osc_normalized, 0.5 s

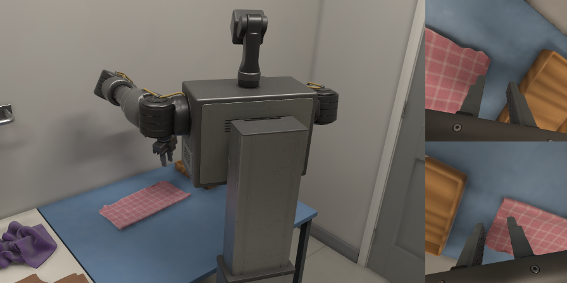R 458 53 912, 18 11 -98, -88 46 -11, 32. L 570 142 917, 19 -12 -97, 64 -74 22, 32. Base. Camera -1026 435 1755, 87 -27 -41, -28 -96 4

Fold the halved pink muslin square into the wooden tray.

[-0.048, 0.173, 0.001, -0.002, -0.008, 0.097, 0.42, -0.084, 0.214, -0.001, 0.007, 0.003, 0.100, 0.42, 0.019, 0.000, -0.087]
